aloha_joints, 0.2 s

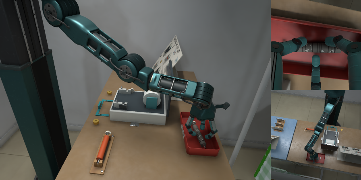R joints 17 54 35 44 -84 85, 666 -84 814, 13 3 -99, -29 -96 -7, 43, tips 0 -30 153, 26 15 153, -26 15 153. Torso joints 616. Base. Camera 472 -718 1353, -12 86 -50, 99 15 2
[0.289, 0.941, 0.614, 0.772, -1.466, 1.484, 0.29, 0.000, -0.030, 0.153, 0.026, 0.015, 0.153, -0.026, 0.015, 0.153, 0.616, 0.000, 0.000, 0.000]

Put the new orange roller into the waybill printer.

[0.309, 0.895, 0.861, 0.789, -1.621, 1.550, 0.28, 0.000, -0.029, 0.153, 0.026, 0.014, 0.153, -0.025, 0.015, 0.153, 0.616, 0.000, 0.000, 0.000]
